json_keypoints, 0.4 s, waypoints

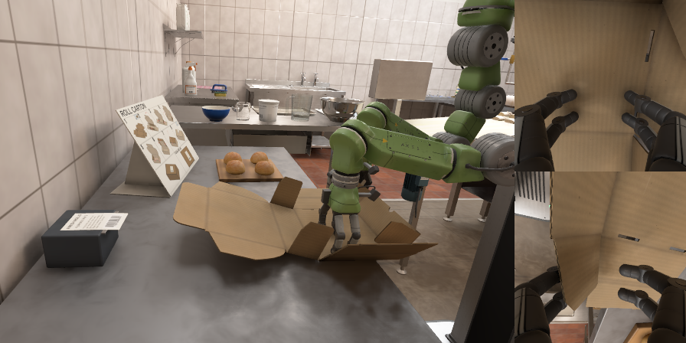R 418 -192 13, 15 -13 -98, 96 25 12, 49, tips 18 -32 131, 18 32 131, -18 32 131, -18 -32 131. L 542 62 -7, 1 -1 -100, 0 100 -1, 66, tips 19 41 142, 18 -41 142, -18 -41 143, -18 41 142. Base. Camera 846 730 404, -14 -93 -33, -99 13 5
{"right": {"points": [399.5, -176.7, 130.9, 384.9, -200.5, 9.3, 450.7, -183.3, 17.3], "thumb": [18.4, -32.2, 130.6], "index": [18.4, 32.4, 130.7], "middle": [-18.4, 32.1, 130.5], "ring": [-18.4, -32.5, 130.8]}, "left": {"points": [540.6, 62.6, 113.5, 542.1, 104.8, -6.8, 541.9, 18.9, -6.3], "thumb": [18.8, 41.1, 142.1], "index": [18.4, -40.9, 142.4], "middle": [-18.4, -40.6, 142.6], "ring": [-18.4, 41.1, 142.3]}, "base": [0.0, 0.0, 0.000]}

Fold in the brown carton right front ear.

{"right": {"points": [436.9, -148.4, 149.7, 420.4, -180.1, 30.2, 460.8, -124.9, 29.5], "thumb": [18.4, -32.5, 130.2], "index": [18.4, 32.9, 131.3], "middle": [-18.4, 32.0, 130.6], "ring": [-18.4, -31.7, 131.2]}, "left": {"points": [539.7, 62.8, 103.3, 540.0, 106.8, -16.8, 540.0, 18.3, -16.6], "thumb": [18.8, 41.1, 143.1], "index": [18.4, -42.8, 143.6], "middle": [-18.4, -41.2, 143.1], "ring": [-18.4, 42.9, 143.5]}, "base": [-0.2, 0.1, 0.001]}
